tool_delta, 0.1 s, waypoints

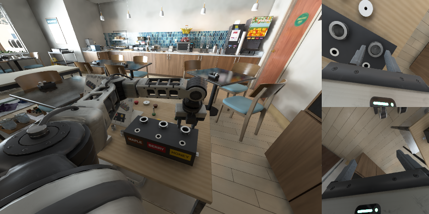R 373 32 -98, 0 100 0, -67 0 74, 110. L 114 334 367, 2 97 26, 100 1 -8, 53. Base. Head 48 32. Camera 477, 0 54 84, 100 0 0

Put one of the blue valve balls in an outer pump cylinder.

R501499500 L512469483502499491500 B500500500 E499500
